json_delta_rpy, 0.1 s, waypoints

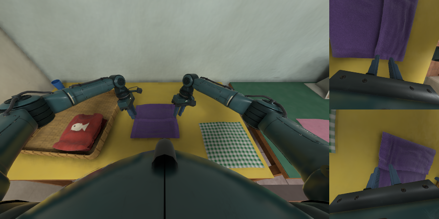R 503 -75 75, -25 24 -94, -42 85 33, 26. L 498 178 73, -25 -24 -94, -97 4 25, 26. Base. Head 0 50. Camera 106 0 588, 64 0 -77, 0 -100 0

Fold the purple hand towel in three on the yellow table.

{"right": {"position": {"x": 2.0, "y": 0.0, "z": 2.0}, "rotation": {"roll": -1.0, "pitch": 0.5, "yaw": -4.0}}, "left": {"position": {"x": 2.0, "y": 0.0, "z": 2.0}, "rotation": {"roll": -0.4, "pitch": -0.6, "yaw": 0.1}}, "base": {"forward": 0.0, "left": -0.4, "turn_left": 0.0}, "head": {"pan": 0.0, "tilt": -0.1}}
